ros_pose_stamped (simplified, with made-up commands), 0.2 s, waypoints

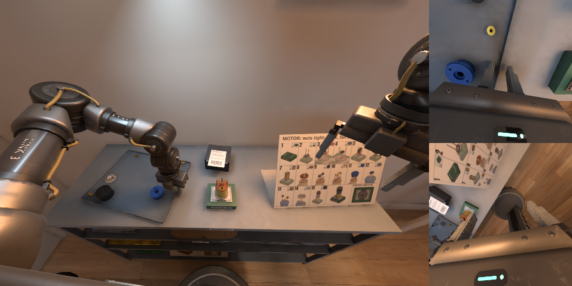R 359 -267 340, 0 0 -100, -63 -77 0, 110. L 430 204 28, 0 0 -100, -14 -99 0, 26. Base. Camera 133 9 590, 73 8 -67, 11 -99 0
right_pose: {position: {x: 0.3594, y: -0.2672, z: 0.3395}, orientation: {x: -0.941, y: 0.337, z: 0.000, w: 0.000}}
right_gripper: {position: 0.1100}
left_pose: {position: {x: 0.4304, y: 0.2036, z: 0.0278}, orientation: {x: 0.997, y: -0.072, z: -0.002, w: 0.000}}
left_gripper: {position: 0.0260}
base: {forward: 0.0000, left: 0.0000, turn_left: 0.000}

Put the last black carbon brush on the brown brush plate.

left_pose: {position: {x: 0.4305, y: 0.2036, z: 0.0197}, orientation: {x: 0.997, y: -0.072, z: -0.001, w: 0.000}}
